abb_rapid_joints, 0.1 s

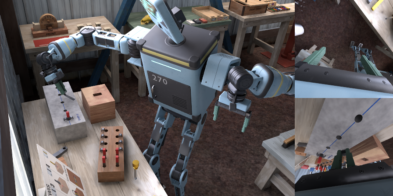R joints 99 88 -90 85 -60 88 -120, 369 -526 175, -8 49 -87, -92 -37 -13, 13. L joints 34 101 11 128 -65 103 -139, 290 405 361, 0 0 -100, 0 -100 0, 110. Torso joints 471. Base. Camera 1240 649 1095, -68 -47 -56, -58 81 3
T_ROB_R: MoveAbsJ [98.9,87.6,-90.3,84.8,-60.5,87.6,-119.6], vmax, fine, tool0;
T_ROB_R: g_MoveTo 13.5;
T_ROB_L: MoveAbsJ [33.5,101.0,10.6,128.2,-64.6,103.5,-139.2], vmax, fine, tool0;
T_ROB_L: g_MoveTo 110.0;
Set_torso [471.5];
Set_base [0.0,0.0,0.0];

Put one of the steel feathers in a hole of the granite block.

T_ROB_R: MoveAbsJ [100.3,92.0,-88.4,91.3,-67.2,85.8,-120.8], vmax, fine, tool0;
T_ROB_R: g_MoveTo 0.4;
Set_base [0.0,0.1,0.0];
